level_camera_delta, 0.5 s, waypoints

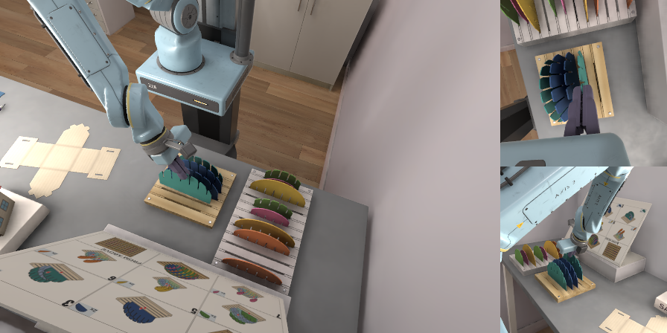R -102 537 333, 47 85 -23, -34 -7 -94, 1. Camera 1447, 9 82 56, 99 -11 0

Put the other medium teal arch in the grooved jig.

R500515499500500499499
